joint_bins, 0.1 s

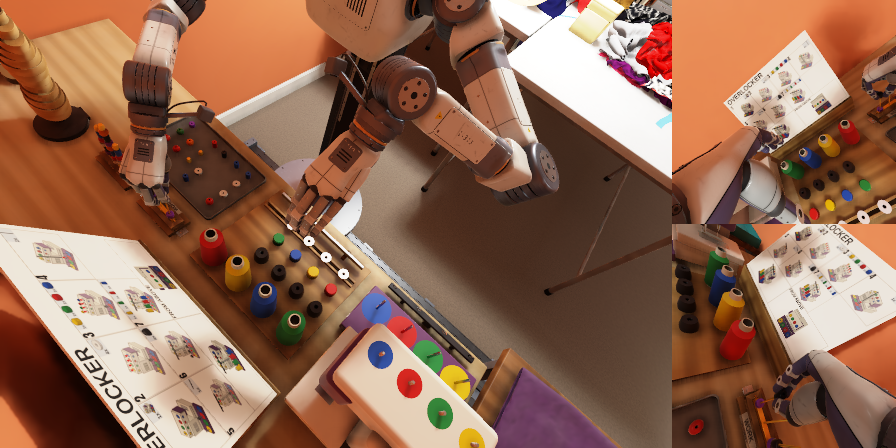R joints 53 17 -60 78 45 -60 11, 630 0 882, 0 0 -100, 77 64 0, 5, tips 15 36 125, 24 56 126, 7 57 125, -10 42 58, -22 41 52. L joints 43 62 -30 126 55 -90 45, 500 290 1073, 0 0 -100, -100 0 0, 96, tips 15 12 123, 21 -106 124, 4 -106 125, -13 -107 122, -28 -104 102. Torso joints 745. Base. Camera 790 448 1550, -50 -19 -85, -65 73 22

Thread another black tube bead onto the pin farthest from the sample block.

127 128 128 127 127 129 127 0 128 128 128 128 128 128 128 128 128 128 128 128 128 128 128 128 128 128 128 128 128 128 255 128 128 128 128 128 128 128 128 128 128 128 128 128 128 128 128 128 128 128
